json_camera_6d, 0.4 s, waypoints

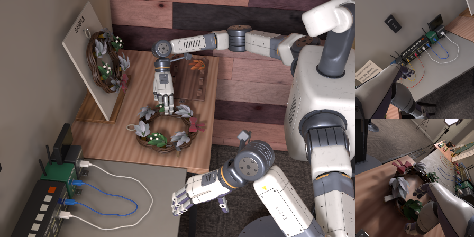R -39 -55 1708, 0 74 67, 9 67 -74, 73, tips 11 3 124, 24 90 126, 6 92 125, -10 41 59, -22 41 53. L 58 215 1053, -1 75 66, 99 9 -8, 96, tips 15 12 123, 21 -106 124, 4 -106 125, -13 -107 122, -28 -104 102. Base. Camera 1141, 1 -75 -66
{"right": {"position": [-0.039, -0.055, 1.708], "rotation": [0.996, -0.056, 0.068, 0.088, 0.668, -0.739], "gripper": 0.073, "thumb": [0.011, 0.003, 0.124], "index": [0.024, 0.090, 0.126], "middle": [0.006, 0.092, 0.125], "ring": [-0.010, 0.041, 0.059], "little": [-0.022, 0.041, 0.053]}, "left": {"position": [0.058, 0.215, 1.053], "rotation": [0.119, -0.655, 0.746, 0.993, 0.087, -0.082], "gripper": 0.096, "thumb": [0.015, 0.012, 0.123], "index": [0.021, -0.106, 0.124], "middle": [0.004, -0.106, 0.125], "ring": [-0.013, -0.107, 0.122], "little": [-0.028, -0.104, 0.102]}, "base": [0.000, 0.000, 0.000]}

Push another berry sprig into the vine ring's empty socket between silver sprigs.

{"right": {"position": [-0.036, -0.083, 1.682], "rotation": [0.996, -0.056, 0.068, 0.088, 0.667, -0.739], "gripper": 0.078, "thumb": [0.015, 0.000, 0.125], "index": [0.024, 0.094, 0.126], "middle": [0.006, 0.094, 0.125], "ring": [-0.010, 0.041, 0.065], "little": [-0.021, 0.040, 0.057]}, "left": {"position": [0.058, 0.216, 1.054], "rotation": [0.119, -0.655, 0.746, 0.993, 0.087, -0.083], "gripper": 0.096, "thumb": [0.015, 0.012, 0.123], "index": [0.021, -0.106, 0.124], "middle": [0.004, -0.106, 0.125], "ring": [-0.013, -0.107, 0.122], "little": [-0.028, -0.104, 0.102]}, "base": [0.000, 0.000, 0.000]}
